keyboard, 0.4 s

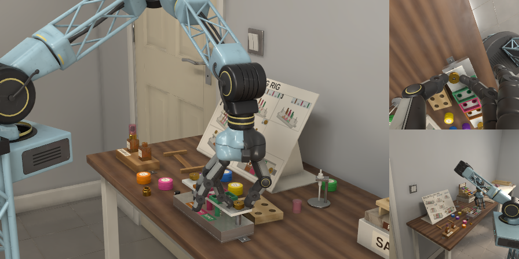R 100 558 1260, -1 100 0, -100 -1 0, 23, tips 0 -24 176, 30 97 176, 0 22 178, -30 95 176. Base. Camera 1452, 0 30 96, 100 0 0

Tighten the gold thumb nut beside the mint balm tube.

> r1 z2 thumb 0 -7 2 middle 0 12 3
